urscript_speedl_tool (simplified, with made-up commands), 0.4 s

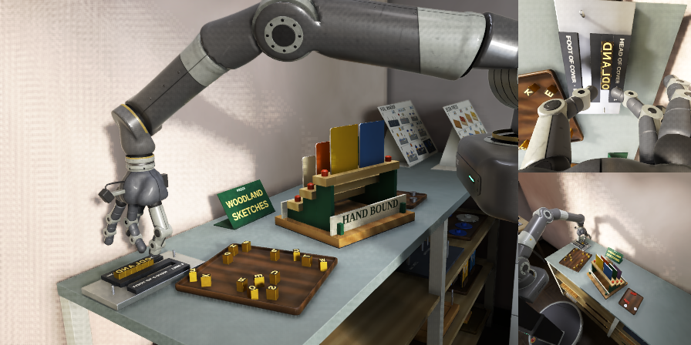R -265 350 916, -3 100 2, -78 -3 63, 23, tips 0 -24 175, 30 105 171, 0 22 178, -30 108 170. Base. Camera 1297, -1 21 98, 100 5 0

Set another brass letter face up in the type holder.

speedl(in_tool([-0.020, -0.178, -0.032, 0.00, -0.03, 0.42]), a=5)
rq_move(214)
set_thumb([0.000, 0.000, 0.000])
set_index([0.000, 0.029, -0.020])
set_middle([0.000, 0.000, 0.000])
set_ring([0.000, 0.014, -0.012])
set_base([0.000, 0.000, 0.000])
